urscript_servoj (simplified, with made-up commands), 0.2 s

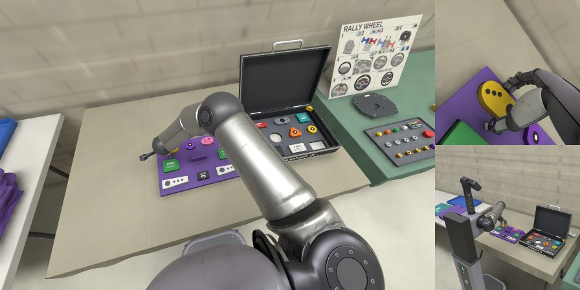R joints 104 -13 32 77 68 36 -67, 549 98 26, 1 1 -100, 100 2 1, 61, tips 13 1 105, 20 74 106, 5 76 105, -8 34 54. Torso joints 743. Base. Head -14 57. Camera 118 -18 663, 52 -13 -84, -25 -97 0
servoj([1.8093, -0.2243, 0.5585, 1.3429, 1.1847, 0.6324, -1.1639])
rq_move(63)
set_thumb([0.013, 0.001, 0.105])
set_index([0.020, 0.074, 0.106])
set_middle([0.005, 0.076, 0.105])
set_ring([-0.008, 0.034, 0.054])
set_torso([0.743])
set_base([0.000, 0.000, 0.0000])
set_head([-0.2502, 0.9993])

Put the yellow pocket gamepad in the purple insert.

servoj([1.8060, -0.2249, 0.5574, 1.3391, 1.1859, 0.6312, -1.1667])
rq_move(136)
set_thumb([0.014, 0.020, 0.104])
set_index([0.019, 0.067, 0.106])
set_middle([0.005, 0.066, 0.104])
set_ring([-0.008, 0.034, 0.052])
set_base([0.000, 0.000, -0.0001])
